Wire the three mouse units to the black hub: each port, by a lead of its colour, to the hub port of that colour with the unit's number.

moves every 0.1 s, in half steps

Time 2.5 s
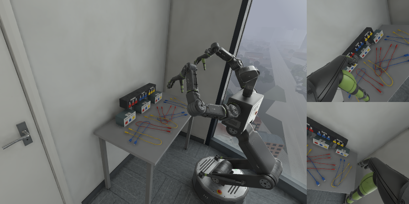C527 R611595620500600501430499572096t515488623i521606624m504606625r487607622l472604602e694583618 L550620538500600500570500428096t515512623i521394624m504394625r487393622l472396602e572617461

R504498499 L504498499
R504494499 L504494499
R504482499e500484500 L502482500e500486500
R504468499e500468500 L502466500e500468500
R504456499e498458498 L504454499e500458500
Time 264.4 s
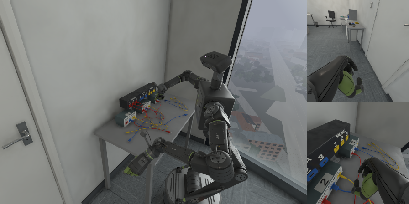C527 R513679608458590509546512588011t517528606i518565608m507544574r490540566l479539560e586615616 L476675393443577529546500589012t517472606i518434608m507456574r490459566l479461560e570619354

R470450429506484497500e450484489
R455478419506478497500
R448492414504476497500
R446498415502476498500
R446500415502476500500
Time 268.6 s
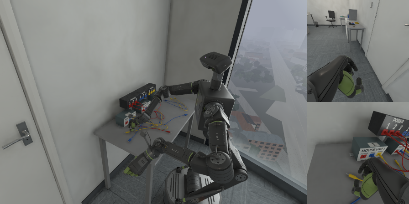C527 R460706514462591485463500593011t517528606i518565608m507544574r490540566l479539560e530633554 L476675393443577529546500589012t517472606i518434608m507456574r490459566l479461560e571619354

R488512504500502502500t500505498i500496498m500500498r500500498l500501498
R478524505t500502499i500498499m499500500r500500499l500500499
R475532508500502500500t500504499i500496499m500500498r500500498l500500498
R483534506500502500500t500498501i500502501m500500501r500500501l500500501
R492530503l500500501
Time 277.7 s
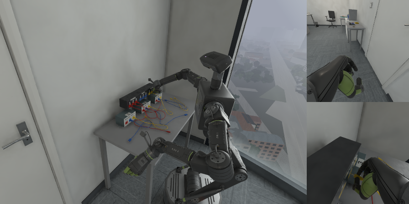C527 R507683649464591520549500587000t519535606i519556608m507545564r490542557l478541552e582611615 L476675393443577529546500589012t517472606i518434608m507456574r490459566l479461560e570619354

R495494505
R495492505t501504499i501495497l501500500
R494494503t501505498
Ri501494496m500500499r500501499l501500499
R496496501t501507497i501493496
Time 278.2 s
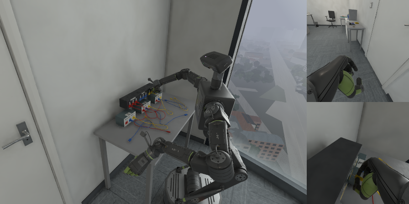C527 R506682650464591520549500587000t518535606i519556608m507545564r490543557l478541552e581611615 L476675393443577529546500589012t517472606i518434608m507456574r490459566l479461560e570619354

Rt502508497l500501499
R498496500t502509496i502492495
hold
hold
R504498497t502506497i501493496
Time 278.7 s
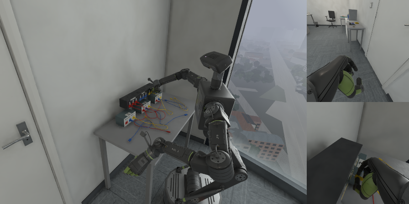C527 R505682650464591520549500587000t518536606i520556608m507545563r490543556l478542551e581611615 L476675393443577529546500589012t517472606i518434608m507456574r490459566l479461560e570619354

R507496495t502504498i500495497m500501499r500500499
R513496492t501503499i500496498
R515498492m500500501r500500501
R513498494l501499501
R510498497
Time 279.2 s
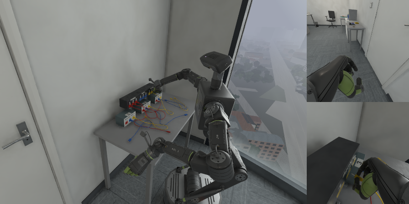C527 R508682649464591520549500587000t519535607i519556608m507545564r490543557l478542551e584611616 L476675393443577529546500589012t517472606i518434608m507456574r490459566l479461560e570619354

R506498497
hold
hold
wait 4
R498498502500492500500
R495498507500484500500
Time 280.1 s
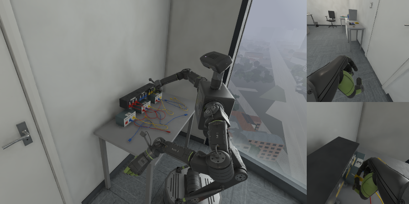C527 R508682648464591519547500588000t519535607i519556608m507545564r490543557l478541552e585611616 L476675393443577529546500589012t517472606i518434608m507456574r490459566l479461560e570619354

R493498509500486500500
R493498509500490500500
R493498507
R497498505
R498498500
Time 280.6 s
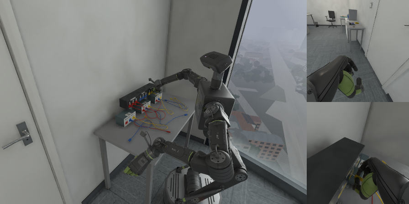C527 R506682650463591516540500592000t519535607i519556608m507545564r490543557l478541552e585611616 L476675393443577529546500589012t517472606i518434608m507456574r490459566l479461560e570619354

hold
hold
R502496502
R503494504
hold
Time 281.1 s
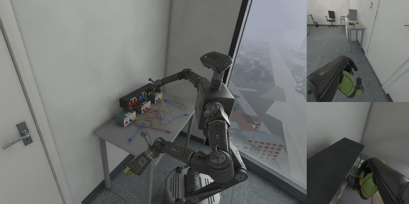C527 R506682651462591516540500592000t518535607i519556608m507545564r490543557l478541552e585611616 L476675393443577529546500589012t517472606i518434608m507456574r490459566l479461560e570619354

Rt501505498
R502498502t502506497i501495497
Rt502507497i501494497m500500499r500500499
Rt502508496i501493496l500501499
hold
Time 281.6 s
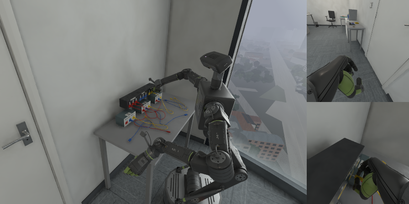C527 R506682651462591516539500592000t518535607i519555608m507545563r490543557l478541552e585611616 L476675393443577529546500589012t517472606i518434608m507456574r490459566l479461560e570619354

Rt502509495i501492495
hold
R500498500t502510495
hold
R498498500
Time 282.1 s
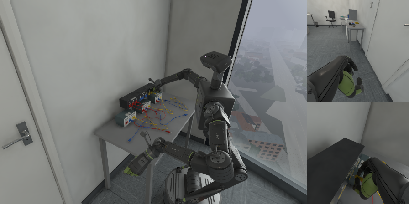C527 R506682651462591516539500592000t518535607i519555608m507545563r490543556l478542551e585611616 L476675393443577529546500589012t517472606i518434608m507456574r490459566l479461560e570619354

hold
R498496500
hold
hold
R498498500
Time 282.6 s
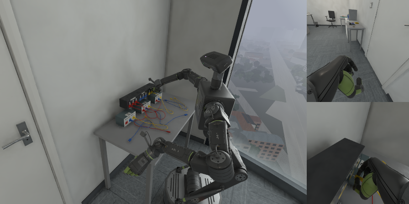C527 R506682651463591516540500592000t518535607i519555608m507545563r490543556l478542551e585611616 L476675393443577529546500589012t517472606i518434608m507456574r490459566l479461560e570619354

Rt503512494i502490494
Rt504519488i504483488m500500501r500500501l501499501
Rt504525483i505478483
R496496501t504525482r500500499
R494496503500502500500t504526482i506478482m500500499r500500499l500500499
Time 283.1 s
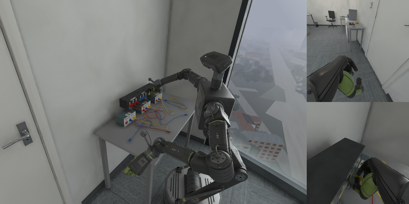C527 R505682650463591516540500592000t519536607i519555608m507545564r490543557l479541552e584611616 L476675393443577529546500589012t517472606i518434608m507456574r490459566l479461560e570619354

R490496503l500501499
R487494506500504502500
R481494507500502502500
R479494509
R481494509
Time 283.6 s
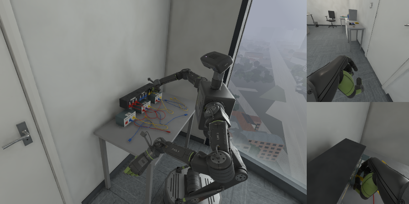C527 R504682651463591517542500591000t517536606i519555609m507545563r490543556l478542551e582611615 L476675393443577529546500589012t517472606i518434608m507456574r490459566l479461560e570619354

R481494509t504524482i506477481
hold
hold
R485496506
hold
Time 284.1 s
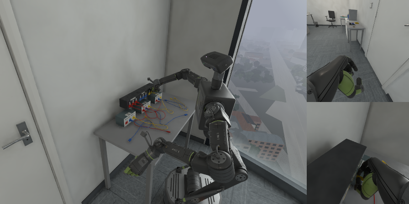C527 R503681651463591517542500591000t515537606i519556609m507545563r490543556l478542551e581611615 L476675393443577529546500589012t517472606i518434608m507456574r490459566l479461560e570619354

hold
hold
R495496505t505518489i504482488
R502496502t501505497i501494497
R502498502t500499500i500501500
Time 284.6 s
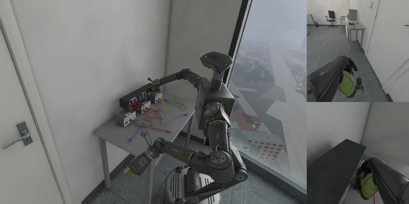C527 R504681651463591517541500591000t515536606i518556609m507545563r490543556l478542551e582611615 L476675393443577529546500589012t517472606i518434608m507456574r490459566l479461560e570619354

R502498502500500500500t500496500i500503500
R506500497500502500500t500495500i499507500m500500501
R511502494500504500500t502492500i499510499m500499505r500498504l500499501
R519502489500508500500t502493501i499506499m500499506r500499504l501498505
R522500487500510500500t502498500m500500506r500498507l500498504
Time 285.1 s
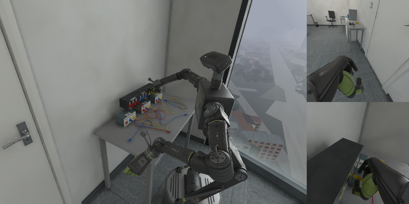C527 R506682650463591519545500589012t516527606i517565608m507544568r490541560l479540554e583611616 L476675393443577529546500589012t517472606i518434608m507456574r490459566l479461560e570619354

R520498487500508500500t501502501m499500506l501498506
R515498490500506500500t501503500m499500505r500499505l500499504
R507498495r500500502l501499504
Rm500500502r500500502l500500502
Ri500499500
hold
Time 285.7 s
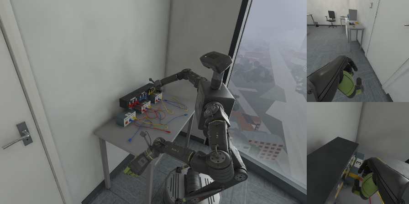C527 R509682649464591520549500587009t518530606i518564608m506543574r490540566l479539559e585611616 L476675393443577529546500589012t517472606i518434608m507456574r490459566l479461560e570619354

hold
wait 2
R507498493t500504500i501495500
R511500488
R509498493t500504500i501495500
R504498497500500498500i500495500
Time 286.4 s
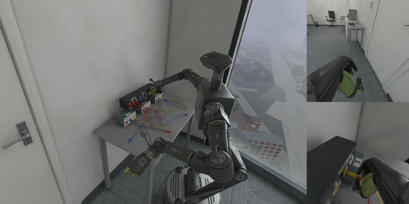C527 R510682647464591520549500587003t518534607i519559608m506544574r490540566l479539559e586611616 L476675393443577529546500589012t517472606i518434608m507456574r490459566l479461560e570619354

R502498500t500502500i500495500
Rt500497500i500495500
Ri501494500
R500496500t500500499i500498499
R496494503t501508497i502494496m500500498r500500498l500500499
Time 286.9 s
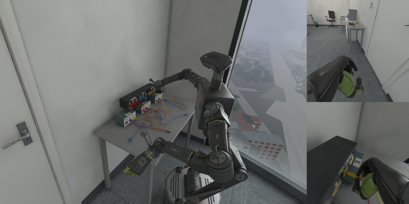C527 R510682648465591520549500587000t518533606i519553608m506543574r490540566l479539559e586611616 L476675393443577529546500589012t517472606i518434608m507456574r490459566l479461560e570619354

R492494503t501514493i502490492m500500497r500500497l501500497
R488494504t502517491i503486490m500500497
R482494504500500502500i503485489m500500497r500500497l501501497
R479494507t502515492m500500497r500500497l501501497
R475492508m500500497
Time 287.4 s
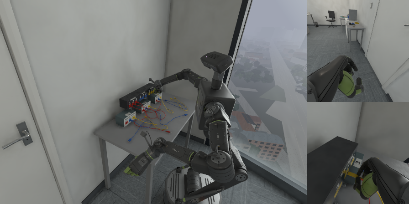C527 R509682648465592520549500587000t517537605i519553607m506544569r490540561l479540555e584611616 L476675393443577529546500589012t517472606i518434608m507456574r490459566l479461560e570619354

R473492508i503485490m500500497r500500497l500500498
R479494507t502515491m500500497l500500498
hold
Rt503515491m500500497r500501498l500501498
hold
hold
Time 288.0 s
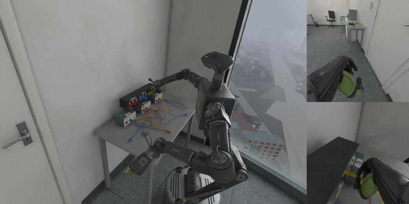C527 R508682648466592520550499587000t517538605i519553607m506544564r490541557l479541552e582611615 L477675393443577529546501589012t517472606i518434608m507456574r490459566l479461560e570619354

R491494505t502513492i503487491
R502496502t501505497i501496496m500501503r499500503l501499503
R502498502t501495501i499508500m500500509r500499504l501499507
R502496502t500490503i498512501r500499508l500499506
R506492497t500489503i498513501m500500505
